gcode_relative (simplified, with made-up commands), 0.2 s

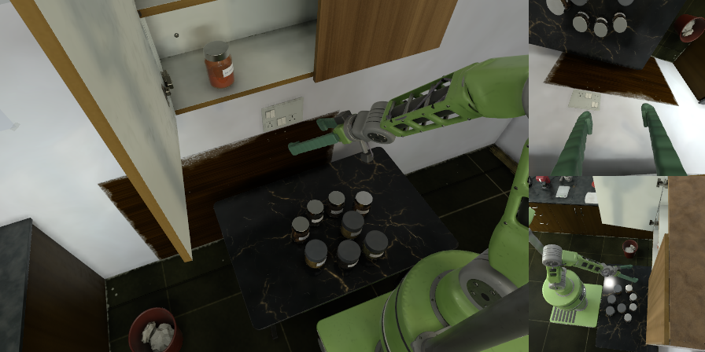R 660 157 1286, 67 25 -70, -40 91 -7, 112. Camera 6 490 2066, 58 -15 -80, -34 -94 -6

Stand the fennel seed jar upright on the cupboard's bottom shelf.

G91 G1 X-15.0 Y-26.4 Z-36.8 A0.3 B0.9 C1.8 S111.9
